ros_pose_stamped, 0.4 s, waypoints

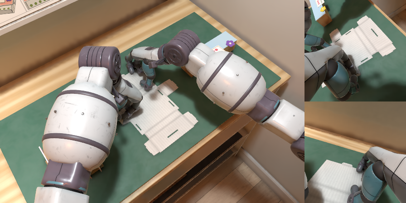R 811 -112 810, 3 34 -94, 100 -3 2, 27, tips 23 24 132, 25 89 136, 9 54 93. L 701 35 836, -1 46 -89, -2 89 46, 0, tips 25 -48 132, 27 -69 135, 9 -56 79. Base. Camera 301 190 1579, 44 -31 -84, -61 -79 -2
right_pose: {position: {x: 0.8111, y: -0.1117, z: 0.8103}, orientation: {x: -0.707, y: -0.686, z: -0.133, w: 0.112}}
right_gripper: {position: 0.0275}
right_thumb: {thumb_x: 0.0229, thumb_y: 0.0237, thumb_z: 0.1320}
right_index: {index_x: 0.0248, index_y: 0.0889, index_z: 0.1356}
right_middle: {middle_x: 0.0085, middle_y: 0.0543, middle_z: 0.0929}
left_pose: {position: {x: 0.7011, y: 0.0352, z: 0.8361}, orientation: {x: 0.011, y: -0.971, z: -0.237, w: 0.002}}
left_gripper: {position: 0.0000}
left_thumb: {thumb_x: 0.0246, thumb_y: -0.0481, thumb_z: 0.1321}
left_index: {index_x: 0.0274, index_y: -0.0691, index_z: 0.1348}
left_middle: {middle_x: 0.0087, middle_y: -0.0558, middle_z: 0.0788}
base: {forward: 0.0000, left: 0.0000, turn_left: 0.000}

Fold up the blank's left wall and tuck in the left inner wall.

right_pose: {position: {x: 0.8086, y: -0.1109, z: 0.7981}, orientation: {x: -0.704, y: -0.688, z: -0.135, w: 0.113}}
right_gripper: {position: 0.0352}
right_thumb: {thumb_x: 0.0252, thumb_y: 0.0149, thumb_z: 0.1323}
right_index: {index_x: 0.0240, index_y: 0.0896, index_z: 0.1364}
right_middle: {middle_x: 0.0085, middle_y: 0.0543, middle_z: 0.0930}
left_pose: {position: {x: 0.7021, y: 0.0338, z: 0.8356}, orientation: {x: 0.010, y: -0.972, z: -0.236, w: 0.002}}
left_gripper: {position: 0.0078}
left_thumb: {thumb_x: 0.0246, thumb_y: -0.0351, thumb_z: 0.1335}
left_index: {index_x: 0.0265, index_y: -0.0794, index_z: 0.1350}
left_middle: {middle_x: 0.0087, middle_y: -0.0548, middle_z: 0.0858}
base: {forward: -0.0003, left: 0.0000, turn_left: 0.000}
